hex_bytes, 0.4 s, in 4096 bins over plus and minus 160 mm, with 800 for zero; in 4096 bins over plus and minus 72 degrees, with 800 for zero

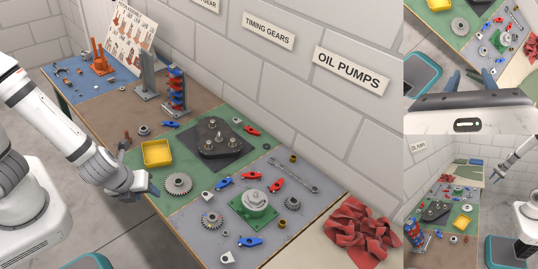R -142 750 565, 36 88 32, 93 -35 -10, 51. Base. Camera 1009, 1 68 73, 100 -1 0

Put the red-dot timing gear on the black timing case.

AC4848B528907075748A7800800800
